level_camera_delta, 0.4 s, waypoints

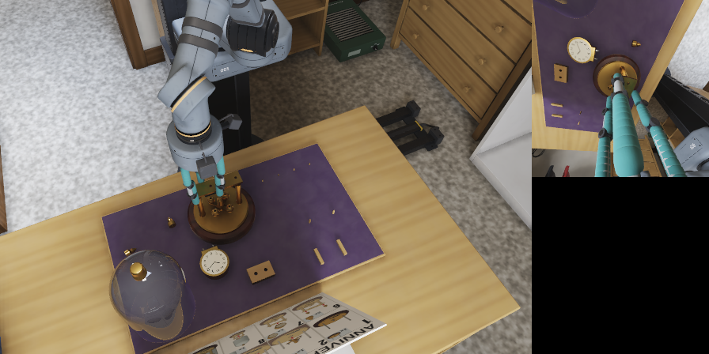R -128 817 498, -1 100 -1, -99 -1 12, 46. Base. Camera 975, 0 84 54, 100 0 0

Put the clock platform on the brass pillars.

R502503501501500499491
